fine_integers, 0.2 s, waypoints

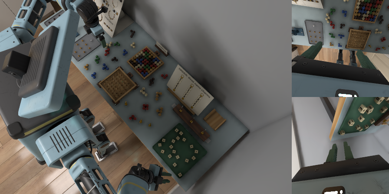R 273 -568 87, 59 -44 -68, 75 61 26, 22. L 381 193 292, 0 0 -100, 0 -100 0, 110. Base. Camera 215 -527 1310, 17 29 -94, 82 -57 -3
27306,-56826,8705,11149,20374,-1448,2184,38128,19280,29207,-31412,-21,-3,11000,0,0,0

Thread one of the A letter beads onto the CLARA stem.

29187,-55392,8018,14699,19732,-1365,2184,38135,19282,29198,-31416,-20,3,11000,22,-7,2
